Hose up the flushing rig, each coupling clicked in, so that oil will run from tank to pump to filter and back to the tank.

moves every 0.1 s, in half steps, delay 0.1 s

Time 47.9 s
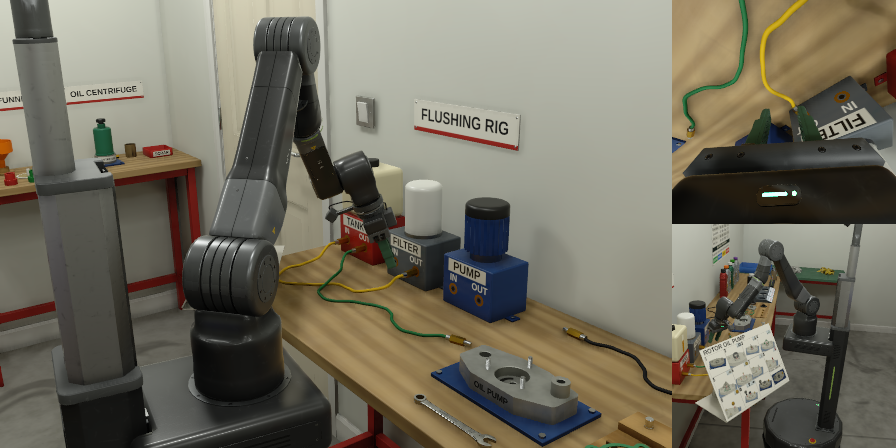C517 R530638620534594506501493600038e479513567

R542500392496536500500
R545502393496536500500
R545504393496534500500
R543506394496534502500
R542510392496534502500
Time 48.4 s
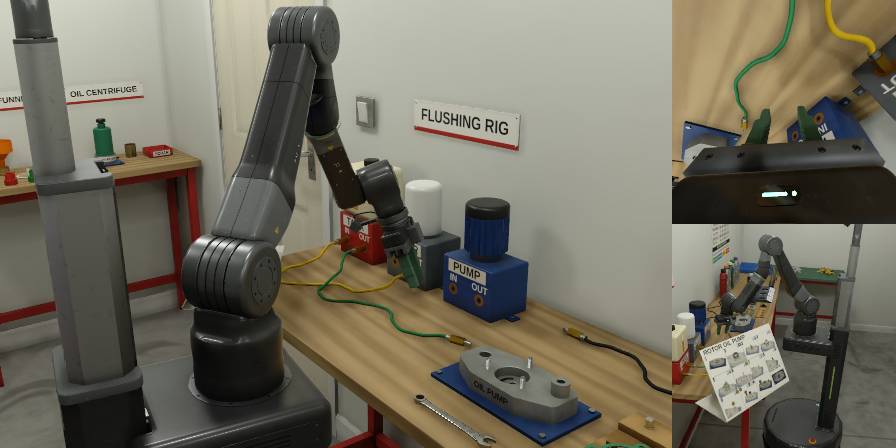C517 R541639592533594492533497594038e487509559

R543514394496534502500
R542520396496534502500
R539524404496530502500
R525516439497518499500
hold
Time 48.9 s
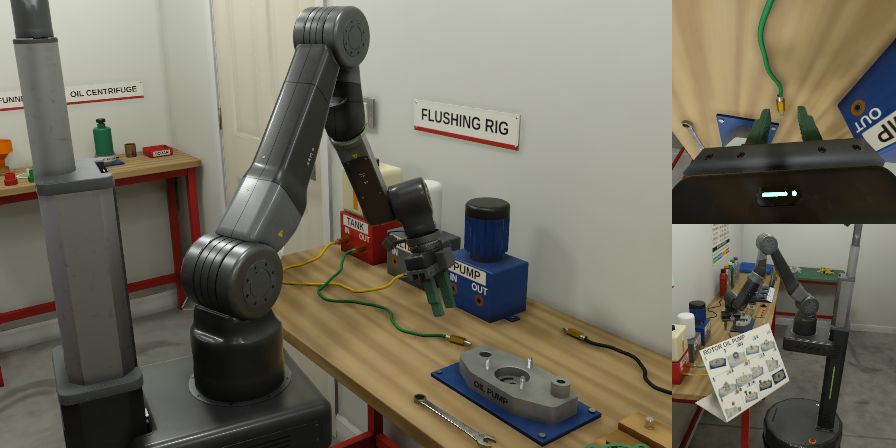C517 R552644566527594480559500581038e499509552

hold
R498498501500500500500
hold
hold
R506536493
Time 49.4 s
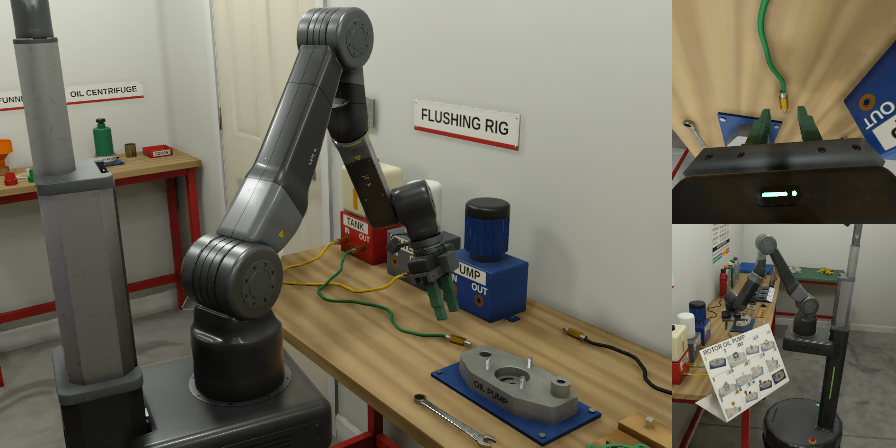C517 R553644565527594480560500580038e500510552

R514568487500502500500
R515566485
R510542489
R504518494
hold
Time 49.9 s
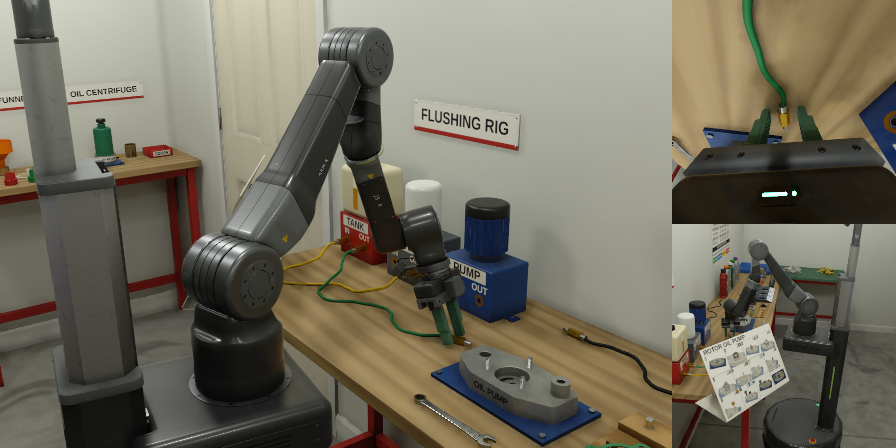C517 R556657563527594479560501580038e509518557

hold
R499500498500500500462
hold
hold
hold
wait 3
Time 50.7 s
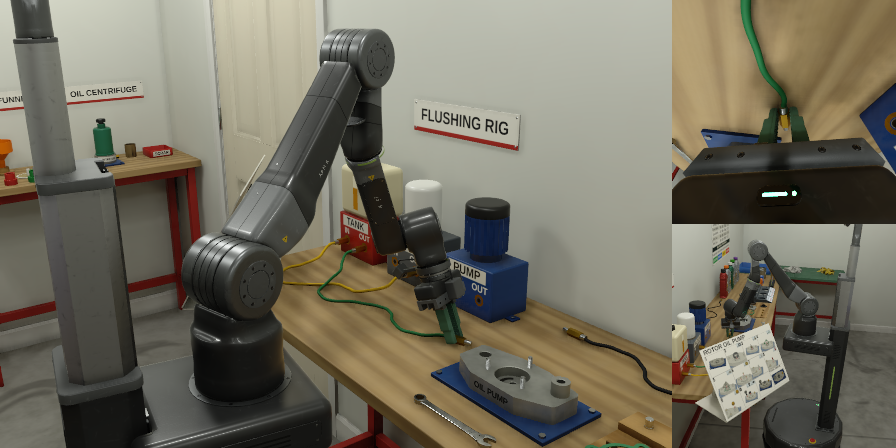C517 R556657563527594479560500580015e509518557

hold
R496478506500492500500
R494442520500478500500
R492424532502466499500
R489430535500462500500
R492448536500464500500
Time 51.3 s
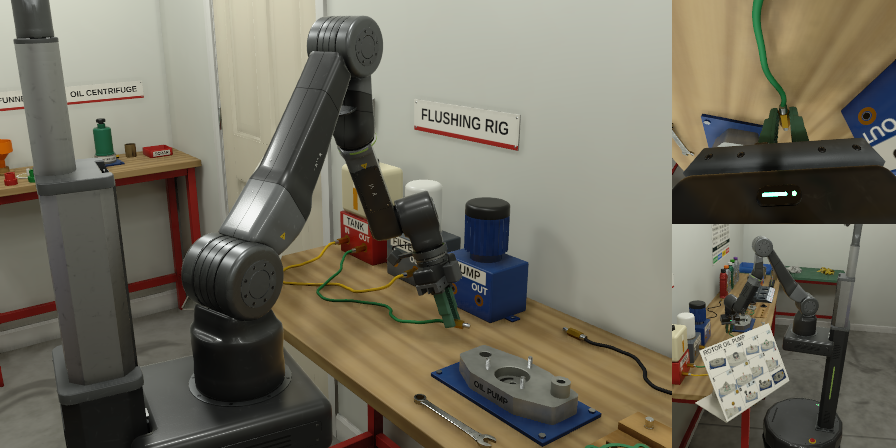C517 R555648567530594484548500588015e503512553

R493462538500464500500
R490474537500462500500
R490482537500462500500
R489492535500464500500
R490498537503464501500
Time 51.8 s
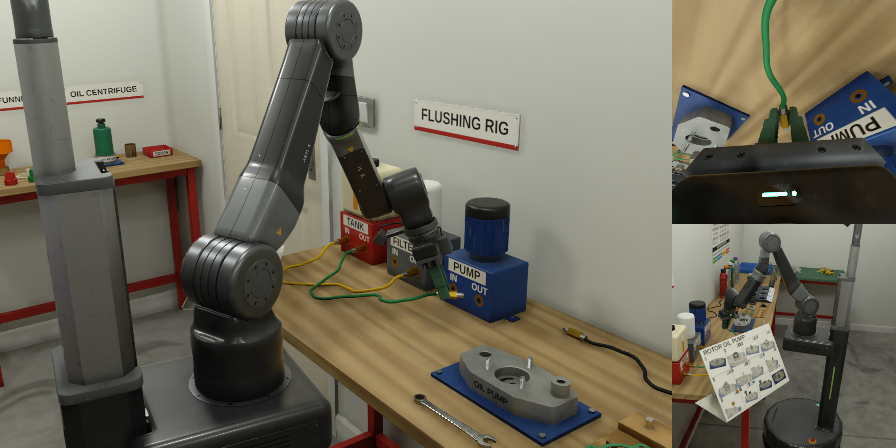C517 R553639577533594494516501599015e495506550

R489502535503464501500
R489506535500462500500
R489512535500462500500
R490516537500464500500
R492520536500464500500
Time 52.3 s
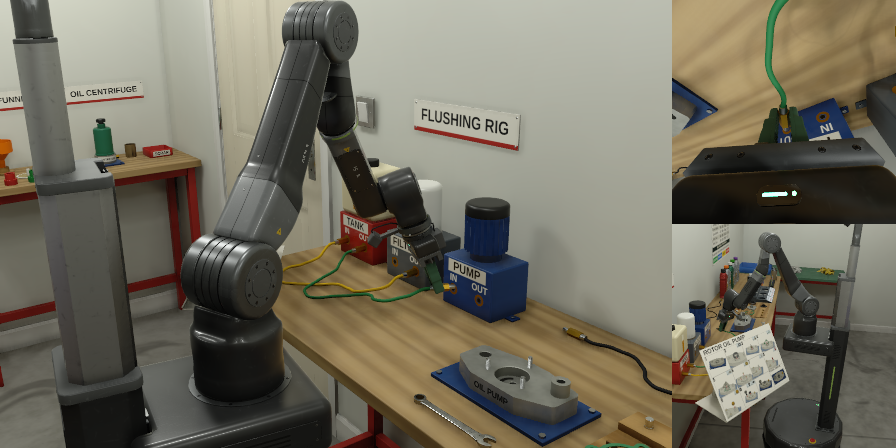C517 R550640587533594506482500598015e494507552

R494524536502464499500
R497528534503464501500
R504530533501462502500
R505526526500470500500
R503512512
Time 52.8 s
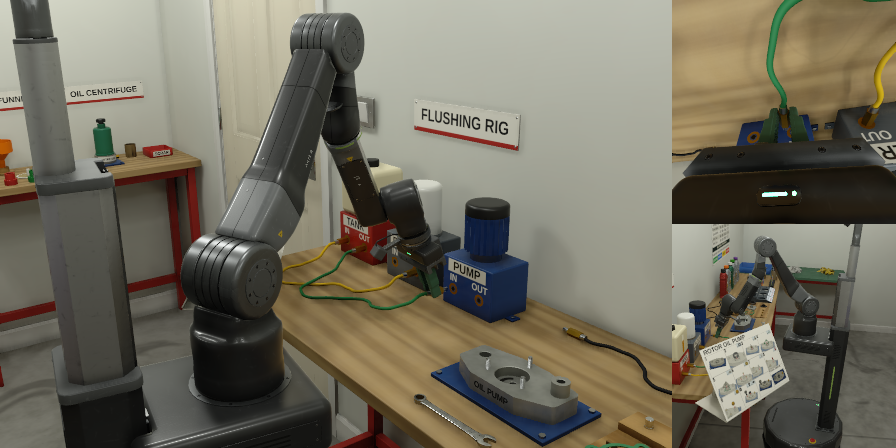C517 R549647597529594517450500587015e497513558

hold
hold
hold
R511498504
R520498511
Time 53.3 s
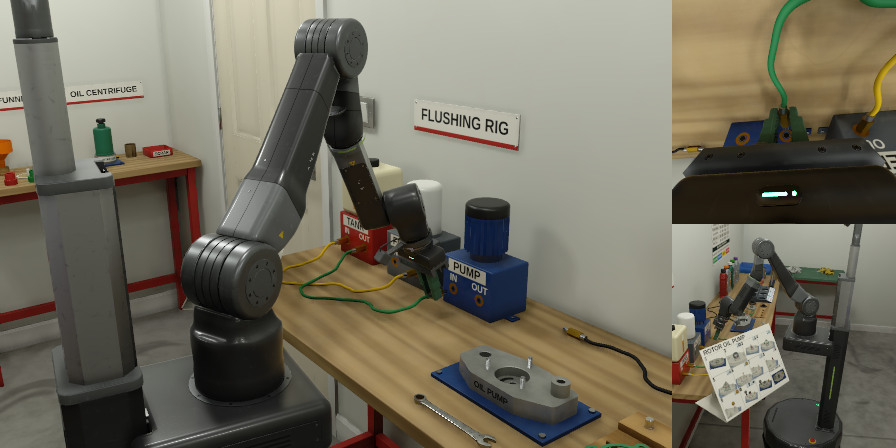C517 R550649599528594519445500583015e498514560

R521498513
R517498508
R517496508501500497500
R519496509
R521498513503500497500
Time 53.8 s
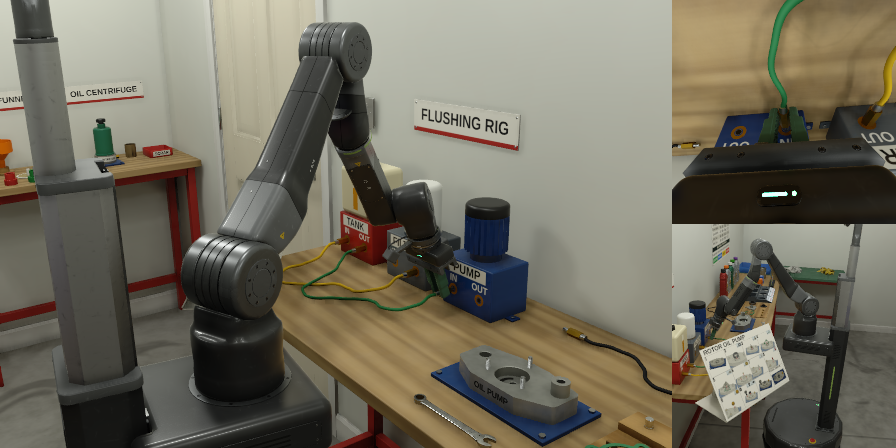C517 R555649602528594519445500583015e500516561

R524498514505500496500
R527498517
R533496520504500494500
R530498518
hold
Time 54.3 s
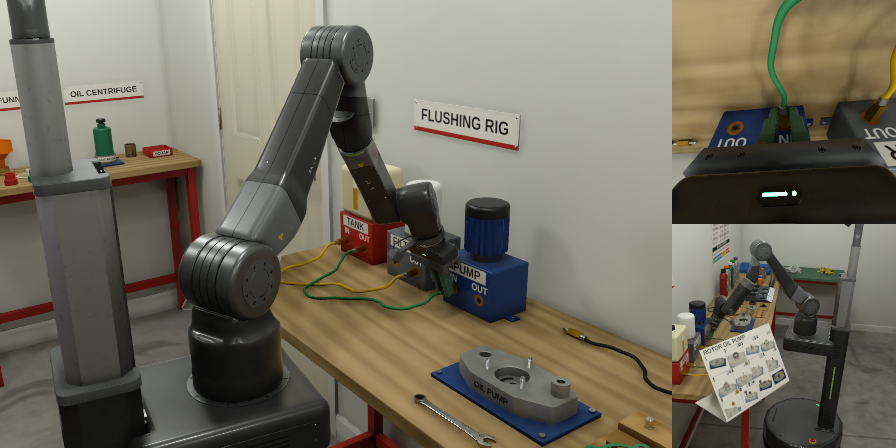C517 R557649604529594519445500583015e501517562

hold
R509498505503500497500
R496498495501500502500
R493498494
R495498493
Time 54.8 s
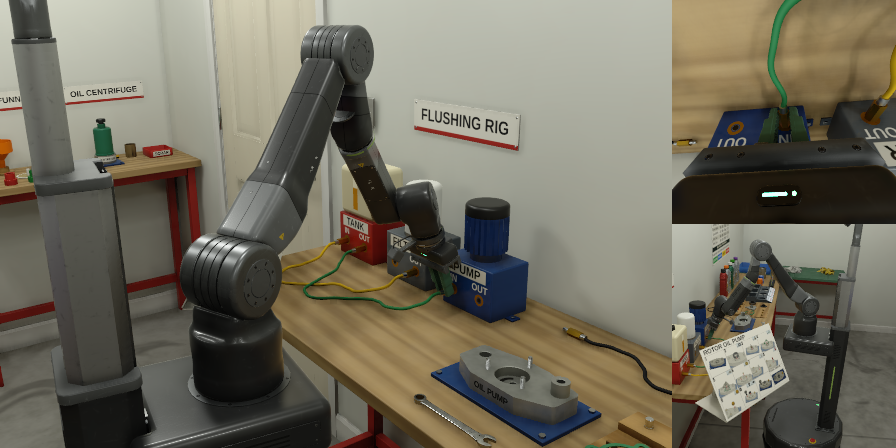C517 R557649604528594519445500583015e501517561

R495498493
R495498493498500501500
hold
hold
R495498493500500500529
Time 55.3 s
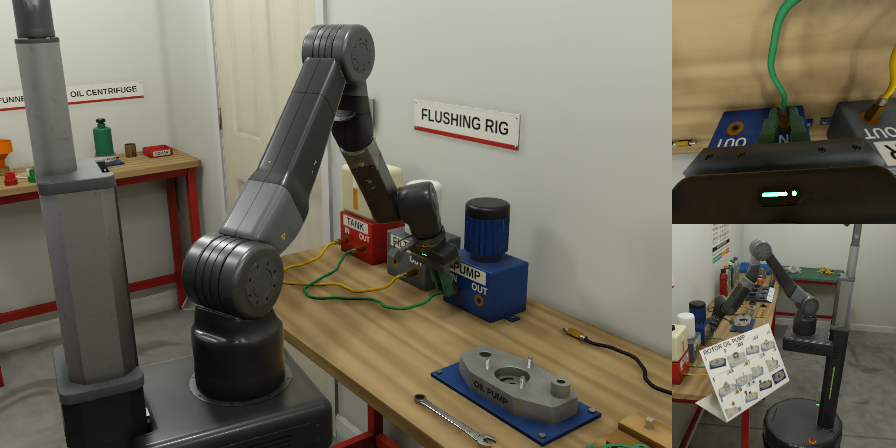C517 R557649604528594519445500583015e501517561

hold
hold
hold
hold
hold
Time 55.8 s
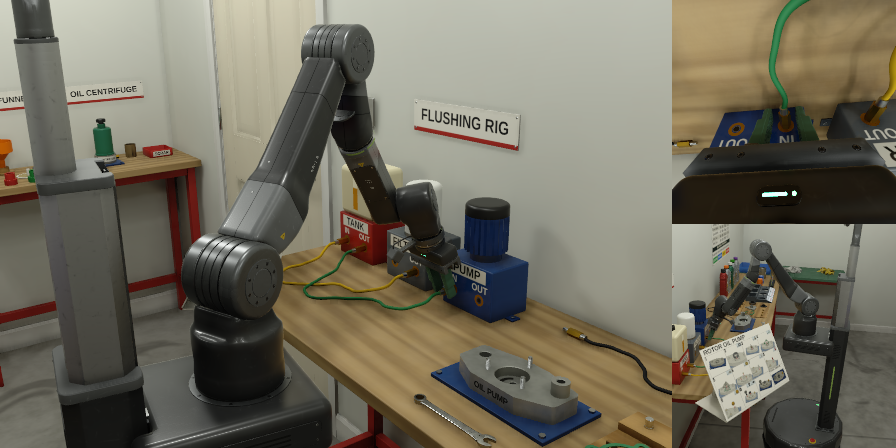C517 R556649603528594519445500583043e501516561

R498494496
R497464477500490500500
R496436456500478500500
R504444446500470500500
R514470443500466500500
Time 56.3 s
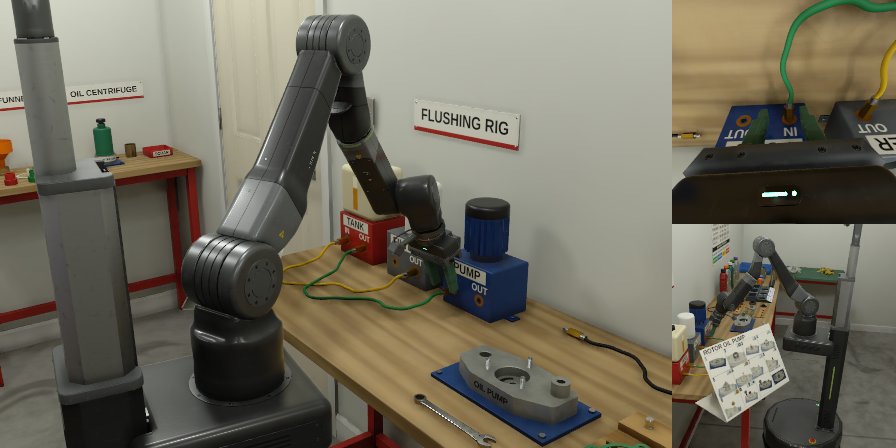C517 R556642599527594521438500579044e499511555

R523490448500464500500
R526494449500464500500
R528498450498464501500
R531498451500462500500
R534500454500462500500
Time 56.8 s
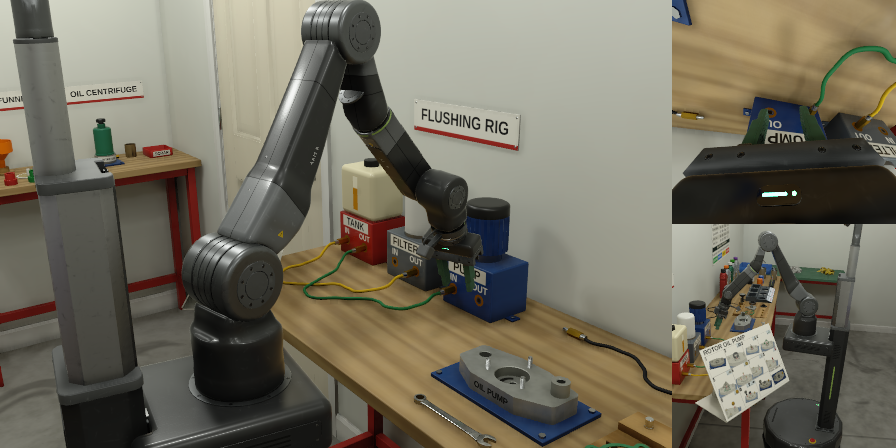C517 R562638585519594528417500556044e504507544

R541498458500462500500
R547498464500462500500
R555498467500464500500
R561500471499464498500
R565500474499464498500
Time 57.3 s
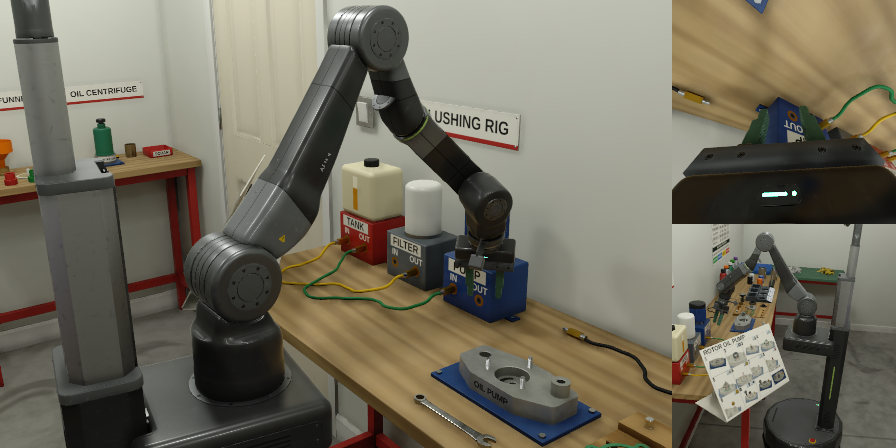C517 R574638575508594533403499525044e514510536

R566500475500464500500
R566500477500464500500
R568502476500464500500
R567504475500464500500
R567506475502464499500
